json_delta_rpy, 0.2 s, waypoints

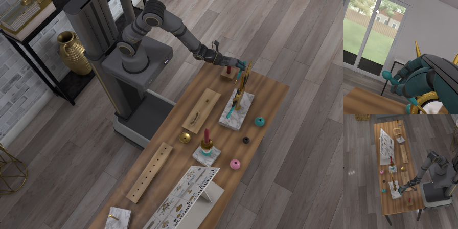R 564 215 939, 55 40 -74, 83 -16 53, 9, tips 12 30 105, 18 52 106, 3 51 105. Base. Camera 851 -629 2103, -33 34 -88, 83 55 -10

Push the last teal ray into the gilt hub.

{"arm": {"position": {"x": 30.0, "y": 31.7, "z": -2.1}, "rotation": {"roll": -5.1, "pitch": 1.3, "yaw": 1.9}, "grip": 0.00, "thumb": {"thumb_x": -0.4, "thumb_y": 4.6, "thumb_z": -1.2}, "index": {"index_x": -0.1, "index_y": -1.4, "index_z": -0.5}, "middle": {"middle_x": 0.1, "middle_y": -2.6, "middle_z": -1.1}}, "base": {"forward": 0.2, "left": 0.0, "turn_left": 0.0}}
